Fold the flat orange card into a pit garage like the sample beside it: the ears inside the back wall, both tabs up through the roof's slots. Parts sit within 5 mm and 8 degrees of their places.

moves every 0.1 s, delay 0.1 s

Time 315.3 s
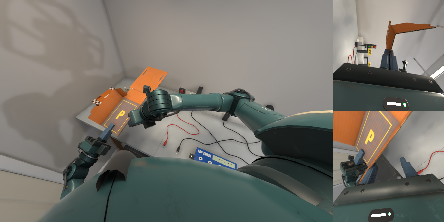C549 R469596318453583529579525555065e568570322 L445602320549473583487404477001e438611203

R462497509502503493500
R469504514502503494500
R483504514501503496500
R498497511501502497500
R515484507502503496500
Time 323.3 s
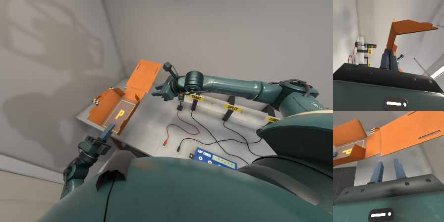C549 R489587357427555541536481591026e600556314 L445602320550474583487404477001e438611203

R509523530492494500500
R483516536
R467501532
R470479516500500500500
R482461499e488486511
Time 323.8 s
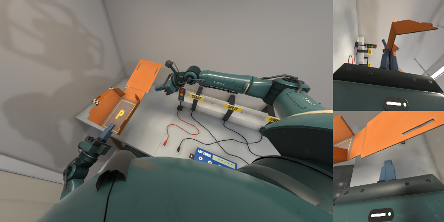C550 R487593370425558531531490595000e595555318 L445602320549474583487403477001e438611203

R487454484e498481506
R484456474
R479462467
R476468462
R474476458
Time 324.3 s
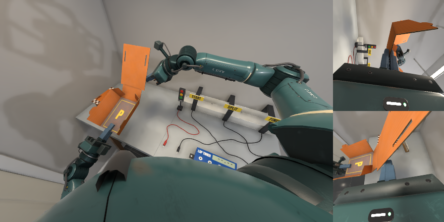C549 R476571360425558531531490594000e591548322 L444602320549473583487404477001e439611203

R472484456
R471494455
R472505455499501500500 L500501500
R474523462497503495500 L498509500498500502500
R477537473495506490500e458509509 L494518500496499503500
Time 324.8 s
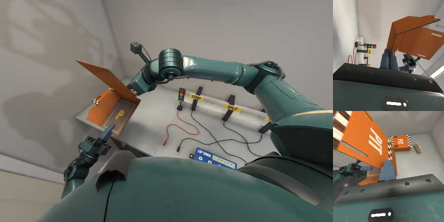C549 R462567336426559531532490594000e579548327 L444603320549473583487404477001e439611203

R480549486493506489500e462512505 L491528500493498504500
R484554497492505490500e471517500 L489535500491497505500
R488557504490503492500e479520497 L487540500491497505500
R489556507490502494500 L486541500491497505500
R489556508490501495500 L486542500491497505500
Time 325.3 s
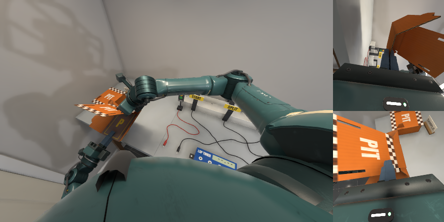C549 R453594332440575528539497592000e561556329 L439620320547488588495401490001e436610202

R490553508491501496500 L487541500492496505500
R494542505495500497500 L492534500495498503500
R498530502 L497526500
R501522501500500500500 L500520500
R501518500 L501517500500499499500
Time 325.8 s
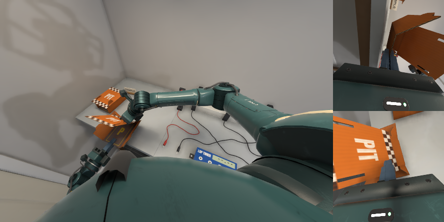C549 R449616334445581520539504592000e556566326 L434639320544500590501400500001e435611205

R500513500 L500512500
R500508500 L500507500
Le505500504
hold
R500500500
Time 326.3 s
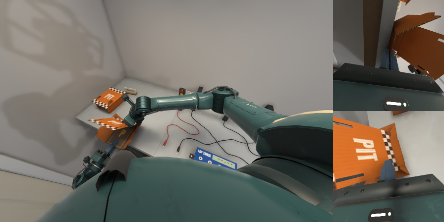C549 R450621334445581520539504592000e556569324 L434643320544500590501400500001e437612208

hold
R500501500
R501504501
R501507503
R501508504
R501508503
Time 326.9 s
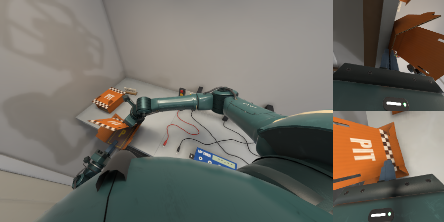C549 R450623335445581520540504592000e556569324 L435643320544500590501400500001e437612208

R501506501
R501504501
hold
hold
hold
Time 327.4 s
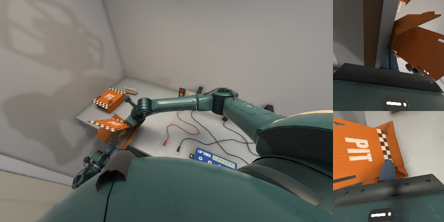C549 R450624336444581520539504592000e556570324 L435643320544500590501400500001e437612208

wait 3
R501504501
R502506503
R502507504
R502506503
R501505501
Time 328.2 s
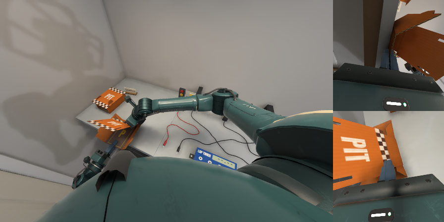C549 R450626337444581521540504592000e556570323 L435643320544500590501400500001e437612208

R501504501
hold
hold
hold
hold
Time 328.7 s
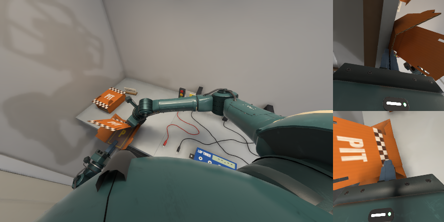C549 R451627338444581520539504592000e556571323 L435643320544500590501400500001e437612208

R502503502
R503504504
R503504505
R502504505
hold
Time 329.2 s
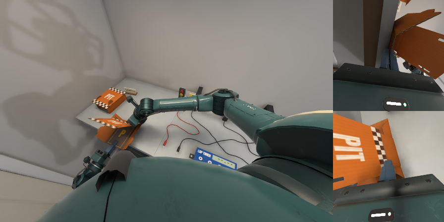C549 R451628339445581520540504592000e557571323 L435643320544500590501400500001e437612208

R501502502
hold
hold
hold
hold
hold
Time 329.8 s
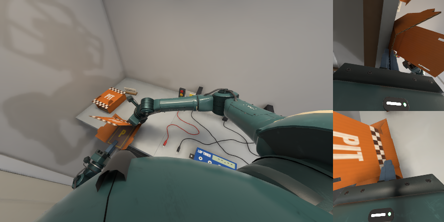C549 R452628340444581520539504592000e557571323 L435643320544500590501400500001e437612208

hold
R506498510505496500500e507492504
R512496520511491501500
R517495522513489502500
R518496518513489502500
R518496514513490502500
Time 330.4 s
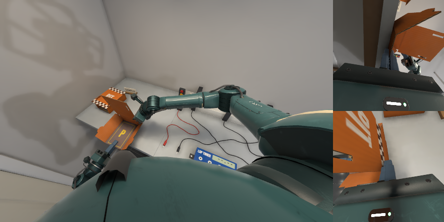C549 R457626347440576525528491596000e562567324 L435643320544500590501400500001e437612208

R518496509513490502516
R518494503513489502500
R515491497514489502538
R512489490513490502500
R510488486513490502540
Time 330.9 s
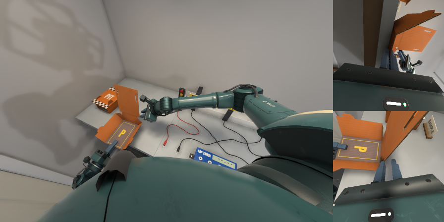C549 R466623349432567530510468594022e574566323 L434643320544500590501400500001e437612208

R509488486512490502533
R508489487510491501500 L500500500
R505492491507494501500
R502496495504497501500
hold
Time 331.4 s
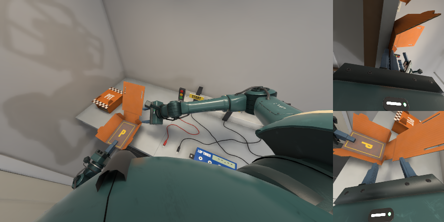C549 R470618343425559531498452588060e584565320 L434643320544500590501400500001e437612208

hold
hold
R503504507494502503500
R505508514487505507500e502493502
R506510517484506508500
R505509516483506508500
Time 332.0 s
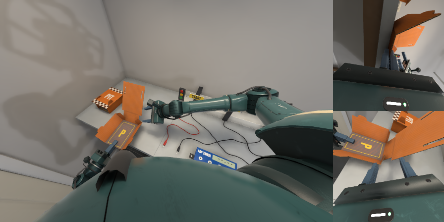C549 R471620346423558528503459591060e585565320 L434643320544500590501400500001e437612208

R503509515484505508500
R499507516486505508500
R486504516491503505500
R473502515497501501494
R467501512502500499500
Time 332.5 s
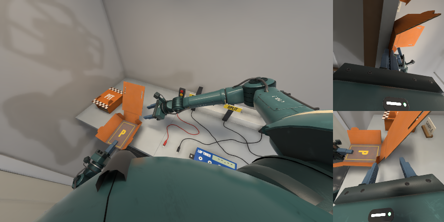C549 R470624354418554520515486598060e579558325 L434643320544500590501400500001e437612208

R472503510505499498481
R485505507510498496500
R496506504514496494479
R503509503517496493500
R503509504518496493490
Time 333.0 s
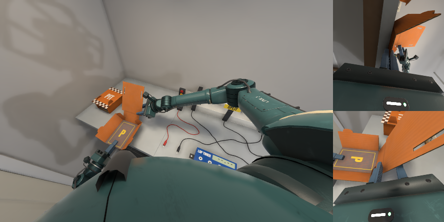C549 R459626359420555524510473596030e568562326 L434643320543500590501400500001e437612208

R503511504517495492500
R502512504517495492495
R502513503517495492500e500523488
R503513503516495493500e501525486
R503509502511497495500e501516490
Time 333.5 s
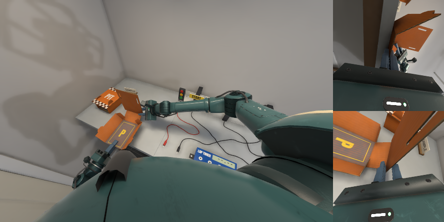C549 R459631360424555534496444583017e569573321 L435643320543500590501400500001e437612208

R502502501503499498512e501506496
R500492496494503502500
R498485491488505505521e506501498
R497482487485506506500e506499499
R498482487484507506511
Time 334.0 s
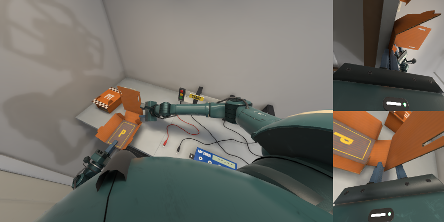C549 R459630359425556535497443582037e570577318 L434643320544500590501400500001e437612208

R502483487484507506500
R509486485484507505500
R519489484484507503500
R527492485484507502484
R527494491484507501500
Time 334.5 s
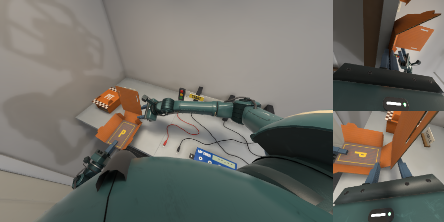C549 R463622351424559528512470595048e577576317 L434643320544500590500400500001e437612208

R521494500484507501460
R512494511485507500463
R507495517486506499500e498484510
R503496514490503500500
R502497509495502500500
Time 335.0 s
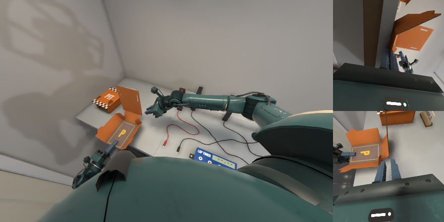C549 R473619353427566520525498597010e584569318 L434643320544500590501400500001e437612208

R501500503498501500500
hold
hold
hold
R491498518499500499500
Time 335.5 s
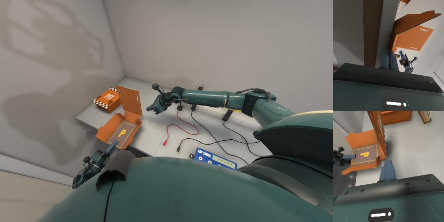C549 R473619356428566518527503596000e583568319 L434643320544500590501400500001e437612208

R481497533497500499500
R469497529
R462498513
R468496490
R479494471500501499500
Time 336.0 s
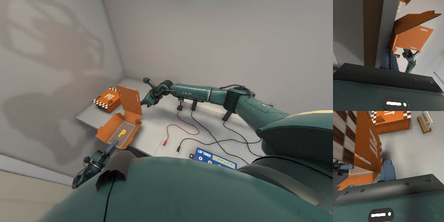C549 R459617365428568516527505596000e568568323 L434643320544500590501400500001e437612208

R486496461500501498500
R486499460500501497500
R486506461498502494500
R486511464497503491500
R488513472497503490500
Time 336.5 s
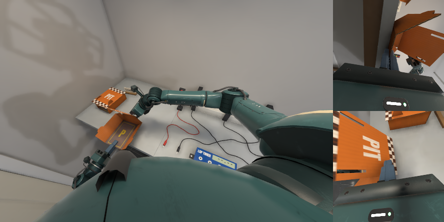C549 R452617345434573517529504595000e564569323 L434643320544500590501400500001e437612208

R491514479497503491500
R495511488497502494500
R498507493498501496500
R499502497
hold
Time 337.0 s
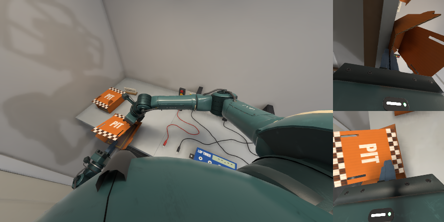C549 R448622337444581516533504594000e555571323 L434643320544500590501400500001e437612208

hold
R500500501
R501501503
R502501504
R501501503
R501501502
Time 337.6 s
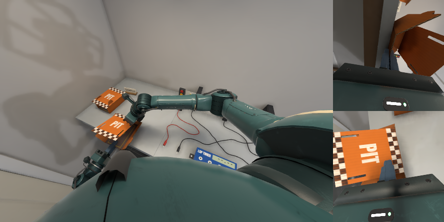C549 R449623338444581516533504594000e555571323 L434643320543500590501400500001e437612208

hold
hold
hold
L500500500500500500522
hold
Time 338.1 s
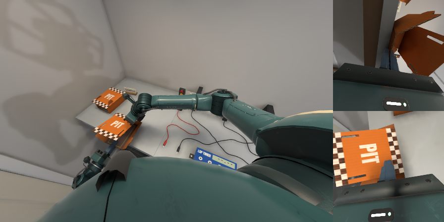C549 R449623338444581516533504594000e555571323 L434643320543500590501400500001e437612208

hold
hold
hold
hold
L494500489502500503510
L485500469505500510500
